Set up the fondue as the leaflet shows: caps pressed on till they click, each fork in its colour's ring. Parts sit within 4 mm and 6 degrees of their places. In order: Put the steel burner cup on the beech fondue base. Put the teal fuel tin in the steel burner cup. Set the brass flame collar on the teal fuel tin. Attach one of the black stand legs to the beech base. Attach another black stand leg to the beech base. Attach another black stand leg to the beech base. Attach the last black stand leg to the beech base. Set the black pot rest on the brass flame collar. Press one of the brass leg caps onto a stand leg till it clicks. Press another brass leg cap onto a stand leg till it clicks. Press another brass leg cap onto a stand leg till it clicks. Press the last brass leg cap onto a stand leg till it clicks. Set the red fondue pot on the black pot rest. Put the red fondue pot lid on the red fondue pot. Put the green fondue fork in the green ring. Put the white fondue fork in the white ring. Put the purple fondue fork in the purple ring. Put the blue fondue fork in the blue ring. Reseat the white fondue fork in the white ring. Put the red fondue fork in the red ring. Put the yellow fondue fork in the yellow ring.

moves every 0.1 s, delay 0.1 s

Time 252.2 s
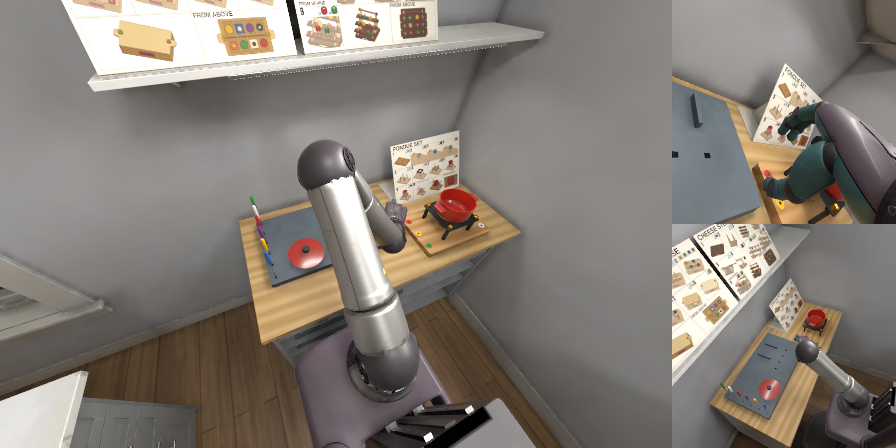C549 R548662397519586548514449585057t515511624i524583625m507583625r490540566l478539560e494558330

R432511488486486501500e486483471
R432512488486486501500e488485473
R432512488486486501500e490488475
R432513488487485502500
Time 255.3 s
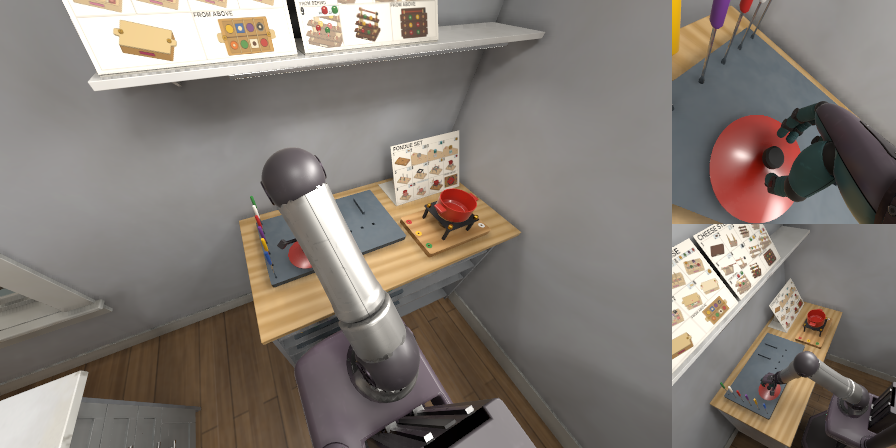C549 R468688383500600500461500592048t515515624i524578625m506579625r490540566l478539560e482557322

Ri500495500m500496500e496505503
Rt500503500i500496500m500496500
Rt500503500i500496500m500496500
Rt500503500i500496500m500496500
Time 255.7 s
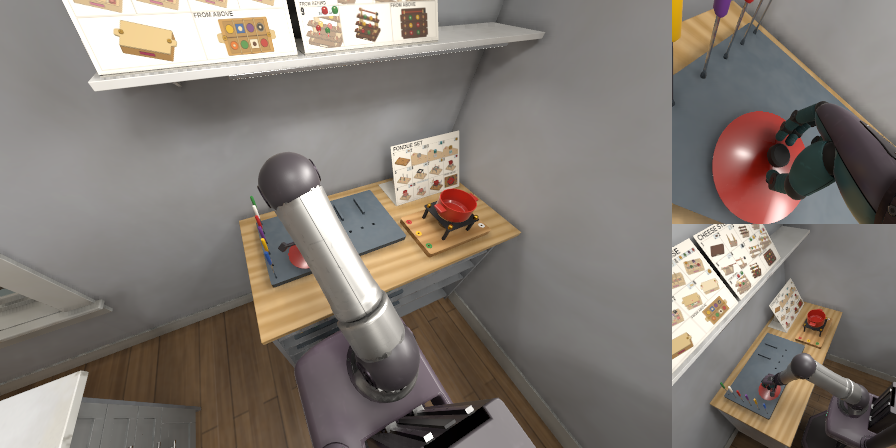C549 R468692382500600500461500592038t515520624i524572625m506574625r490540566l478539560e480560323

Rt500504500i500496500m500496500
Ri500496500m500496500
Rt500504500i500496500m500496500
Rt500504500i500496500m500496500
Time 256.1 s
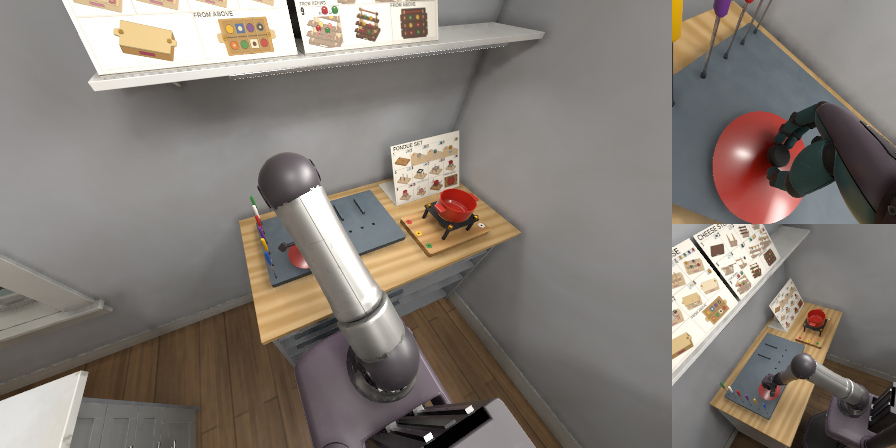C549 R468692382500600500461500592030t515523624i524567625m506569625r490540566l478539560e480560323

Rt500504500i500501500m500496500
Rt500499500i500501500m500499500
Rt500506499i499496499m500498499l500500499
Rt501513497i499492498m500495498r500500497l501500497
Rt500509498i499494499m500497499
R502498499t501511497i499494498m500495498r500500497l501501497
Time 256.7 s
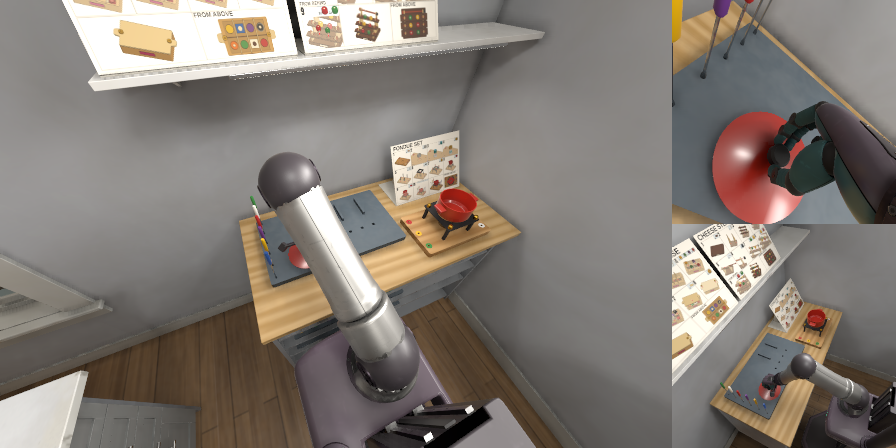C549 R468692382500600500461500592024t515526624i524565625m506566625r490540565l478539559e480560323

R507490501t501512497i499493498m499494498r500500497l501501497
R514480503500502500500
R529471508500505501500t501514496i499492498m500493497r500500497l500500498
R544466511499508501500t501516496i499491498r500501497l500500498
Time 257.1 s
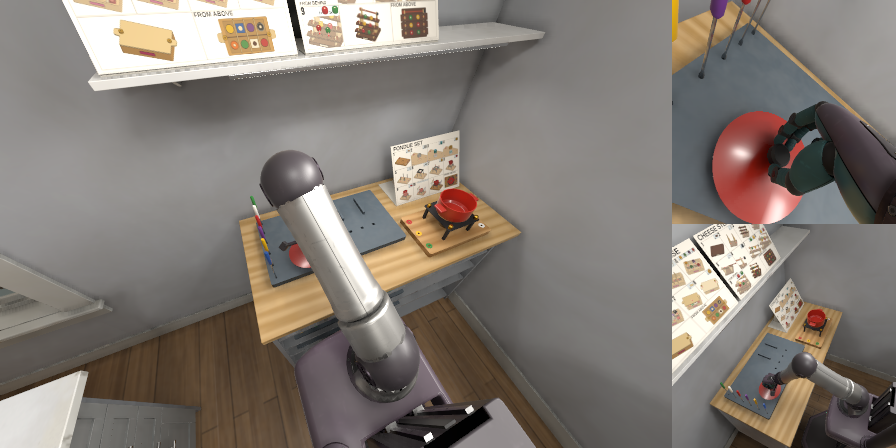C549 R470690383500600500462500592023t515527624i524565625m506565625r490540561l479540555e483558322

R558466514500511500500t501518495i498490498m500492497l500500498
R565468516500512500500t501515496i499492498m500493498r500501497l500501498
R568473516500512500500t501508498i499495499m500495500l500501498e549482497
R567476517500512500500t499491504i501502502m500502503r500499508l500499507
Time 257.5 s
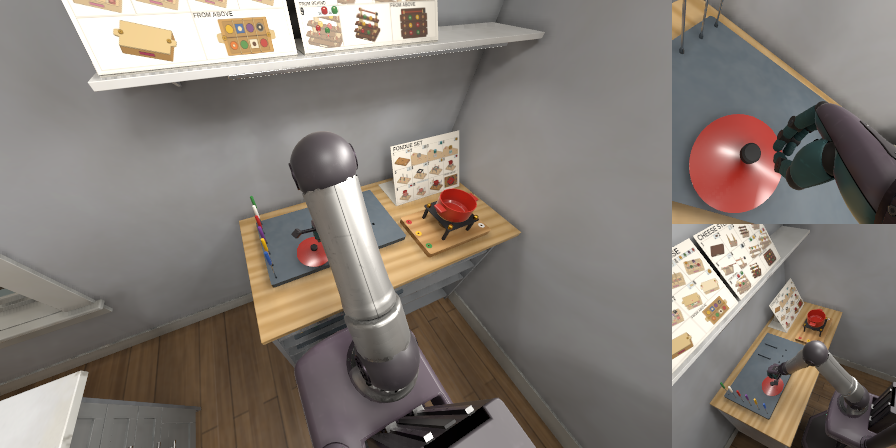C549 R485679387500600500471500596000t516543620i522555623m506558622r490541558l479540553e496549321

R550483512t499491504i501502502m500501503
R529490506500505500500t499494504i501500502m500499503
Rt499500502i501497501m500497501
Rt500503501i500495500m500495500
